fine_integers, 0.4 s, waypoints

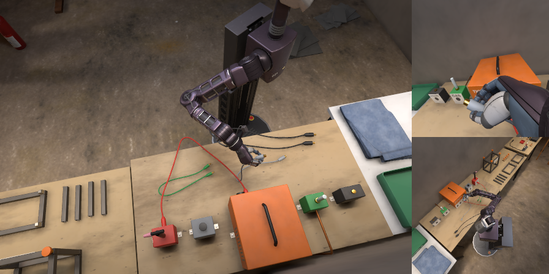R 361 -377 1109, 44 68 -58, 81 -58 -7, 12, tips 13 25 104, 20 50 105, 6 49 105, -9 36 47, -18 35 43. Base. Camera 520 -786 2123, -35 27 -90, 66 75 -3
36070,-37708,110917,-21945,-10700,-10686,1243,1312,2464,10404,2008,5042,10461,616,4892,10546,-866,3632,4716,-1839,3544,4311,0,0,0

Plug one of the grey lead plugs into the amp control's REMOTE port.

29631,-48301,109317,-24951,-6243,-13009,0,1496,4480,9669,1862,4223,10173,468,3847,10012,-896,3575,4670,-1809,3546,4317,-1,-2,0
